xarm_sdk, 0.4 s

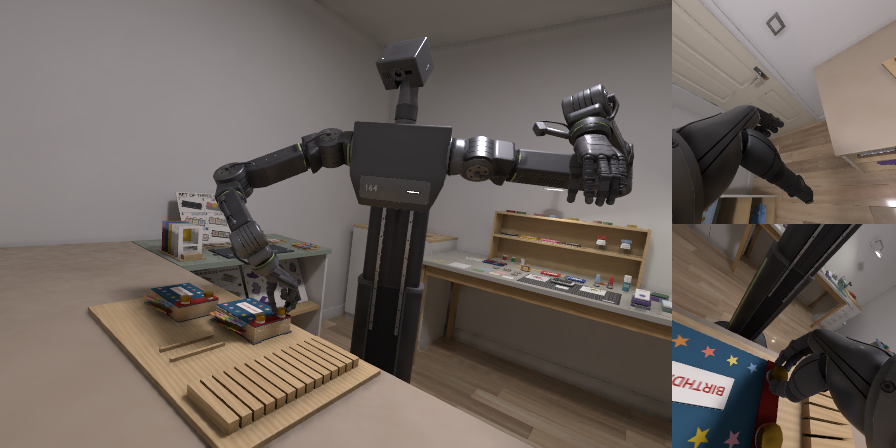R 326 -218 78, 0 0 -100, -74 68 0, 18, tips 13 25 104, 20 56 105, 5 57 105, -8 34 49, -18 34 44. L 396 360 419, 0 0 -100, -100 0 0, 81, tips 13 10 103, 18 -89 104, 3 -90 105, -11 -90 102, -24 -88 86. Base. Camera 1102 124 400, -96 -27 -12, -28 95 10
right.set_servo_cartesian([325.8, -218.2, 77.6, 179.9, 0.1, -132.6])
right.set_gripper_position(192)
right.move_thumb(13.1, 25.3, 104.2)
right.move_index(20.3, 55.6, 105.0)
right.move_middle(5.5, 56.8, 105.2)
right.move_ring(-7.9, 34.2, 49.3)
right.move_little(-17.7, 33.7, 44.4)
left.set_servo_cartesian([395.7, 360.5, 418.9, 179.9, -0.1, -90.0])
left.set_gripper_position(850)
left.move_thumb(12.6, 10.4, 103.3)
left.move_index(17.7, -89.1, 104.2)
left.move_middle(3.3, -89.6, 105.2)
left.move_ring(-10.5, -90.1, 102.1)
left.move_little(-23.6, -87.9, 85.7)
base.move(0.0, 0.0, 0.0)

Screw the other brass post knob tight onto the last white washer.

right.set_servo_cartesian([323.6, -217.8, 78.1, 180.4, 0.1, -169.9])
right.set_gripper_position(32)
right.move_thumb(13.1, 38.8, 100.1)
right.move_index(19.4, 50.6, 103.9)
right.move_middle(5.3, 50.4, 102.8)
right.move_ring(-8.7, 34.7, 47.5)
right.move_little(-17.8, 35.0, 42.7)
left.set_servo_cartesian([395.6, 360.5, 419.0, 179.9, 0.0, -90.0])
base.move(0.0, 0.1, 0.0)
